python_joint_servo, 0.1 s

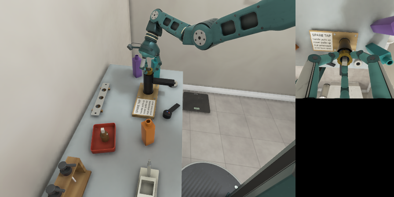R joints 8 45 46 39 -102 77, 592 -4 175, 0 0 -100, 17 -99 0, 34, tips 0 -25 151, 22 13 151, -22 13 151. Torso joints 820. Base. Camera 90 520 713, 48 -50 -72, -71 -70 1
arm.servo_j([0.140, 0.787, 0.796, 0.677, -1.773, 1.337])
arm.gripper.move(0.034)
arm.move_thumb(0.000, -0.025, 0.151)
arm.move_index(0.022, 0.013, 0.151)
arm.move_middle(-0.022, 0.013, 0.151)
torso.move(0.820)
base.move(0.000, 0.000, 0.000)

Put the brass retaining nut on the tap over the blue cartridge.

arm.servo_j([0.141, 0.787, 0.781, 0.675, -1.762, 1.327])
arm.gripper.move(0.019)
arm.move_thumb(0.000, 0.001, 0.137)
arm.move_index(-0.012, -0.007, 0.127)
arm.move_middle(0.011, -0.006, 0.128)
